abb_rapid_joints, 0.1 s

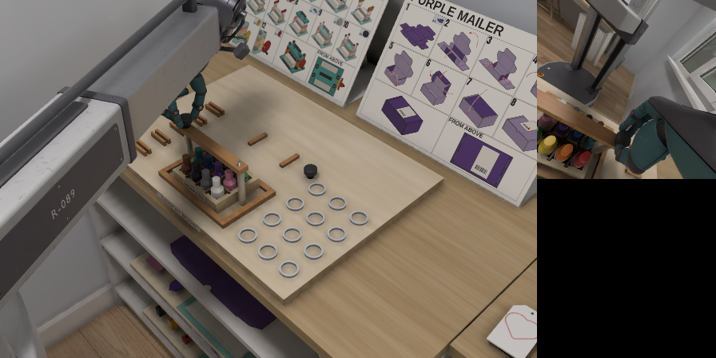R joints -46 87 293 24 -114 -139, 484 528 147, 1 2 -100, -99 -14 -2, 20, tips 15 30 122, 24 65 123, 6 65 122, -9 31 77, -18 32 69. Torso joints 696. Base. Camera 232 -449 868, 30 68 -67, 91 -42 -3
MoveAbsJ [-45.6,86.6,292.8,24.0,-114.1,-138.6], vmax, fine, tool0;
g_MoveTo 19.9;
Set_thumb [14.8,30.1,121.6];
Set_index [23.6,65.3,122.8];
Set_middle [5.7,64.7,122.5];
Set_ring [-8.5,30.6,76.5];
Set_little [-18.3,31.6,68.7];
Set_torso [695.8];
Set_base [0.0,0.0,0.0];

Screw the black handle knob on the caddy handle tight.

MoveAbsJ [-45.1,86.5,288.8,25.8,-112.6,-134.9], vmax, fine, tool0;
g_MoveTo 4.9;
Set_thumb [17.9,54.3,112.0];
Set_index [21.6,52.8,119.8];
Set_middle [5.9,52.9,117.9];
Set_ring [-8.6,29.7,72.6];
Set_little [-16.3,31.1,64.9];
Set_base [0.0,-0.2,0.0];
